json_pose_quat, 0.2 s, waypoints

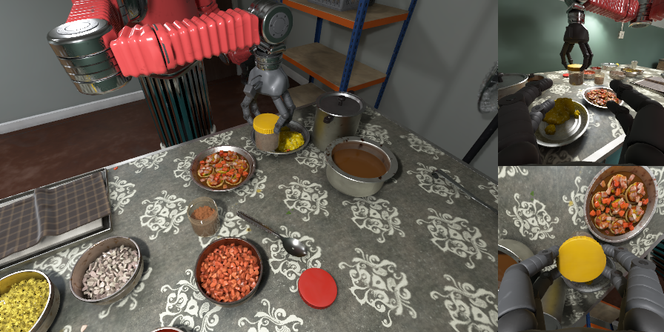R 495 -308 170, 0 0 -100, -98 22 1, 57, tips 19 -36 146, 18 37 146, -18 36 146, -18 -36 146. L 403 -74 177, 29 -96 0, -96 -29 0, 84, tips 18 50 146, 18 -50 147, -18 -50 146, -18 50 147. Camera 645 -842 545, -26 67 -70, 94 33 -4
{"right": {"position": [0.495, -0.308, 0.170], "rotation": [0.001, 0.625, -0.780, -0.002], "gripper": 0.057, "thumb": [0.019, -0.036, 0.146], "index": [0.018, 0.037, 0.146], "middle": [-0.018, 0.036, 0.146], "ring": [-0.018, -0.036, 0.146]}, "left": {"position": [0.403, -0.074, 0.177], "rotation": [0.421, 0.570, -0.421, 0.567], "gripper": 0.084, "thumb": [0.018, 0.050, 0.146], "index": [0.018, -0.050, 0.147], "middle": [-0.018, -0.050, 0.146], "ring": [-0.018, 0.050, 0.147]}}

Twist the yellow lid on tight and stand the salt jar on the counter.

{"right": {"position": [0.517, -0.357, 0.146], "rotation": [0.001, 0.713, -0.701, -0.003], "gripper": 0.043, "thumb": [0.017, -0.002, 0.134], "index": [0.023, -0.014, 0.124], "middle": [-0.013, -0.013, 0.125], "ring": [-0.013, 0.013, 0.126]}}
